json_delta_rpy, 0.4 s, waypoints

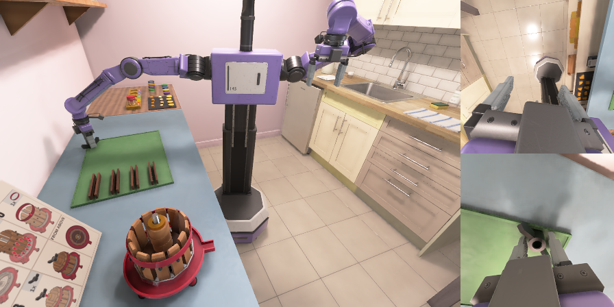R 192 -817 878, 0 0 -100, -68 -73 0, 44. L 388 260 1267, 0 0 -100, 0 -100 0, 94. Base. Camera 1157 -102 1468, -83 3 -56, 2 100 2

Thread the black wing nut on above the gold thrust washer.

{"right": {"position": {"x": 0.6, "y": 0.1, "z": -0.8}, "rotation": {"roll": 0.0, "pitch": -0.1, "yaw": 0.0}, "grip": 0.02}, "left": {"position": {"x": 0.1, "y": -0.1, "z": -0.1}}}
